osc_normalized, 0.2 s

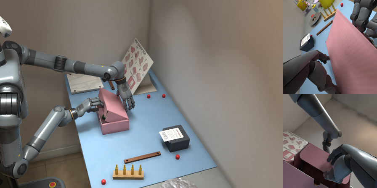R 488 3 986, 85 17 -50, 51 -2 86, 29, tips 17 24 124, 26 70 125, 6 69 124, -15 72 120. L 645 37 955, 8 32 -95, -24 93 29, 96, tips 17 13 122, 29 -107 123, 6 -107 125, -18 -107 121. Base. Camera 229 -1274 2059, 30 74 -60, 94 -35 4

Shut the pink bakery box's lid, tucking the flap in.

[-0.010, 0.002, -0.021, 0.001, 0.031, -0.004, 0.40, 0.000, 0.000, 0.000, 0.000, 0.000, 0.000, 0.000, 0.000, 0.000, 0.000, 0.000, 0.000, -0.038, -0.011, 0.016, 0.093, 0.016, 0.179, -1.00, 0.000, 0.000, 0.000, 0.000, 0.000, 0.000, 0.000, 0.000, 0.000, 0.000, 0.000, 0.000, 0.000, 0.000, 0.000]
